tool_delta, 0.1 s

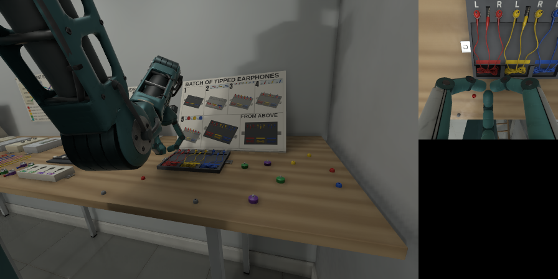R -155 200 547, 0 100 0, 66 0 -75, 9, tips 0 -13 136, 11 6 136, -11 6 136. Base. Camera 255, -3 30 95, 100 10 0

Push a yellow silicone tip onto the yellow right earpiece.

R509493527500500506501t500500500i501500500m500500500 B500500500
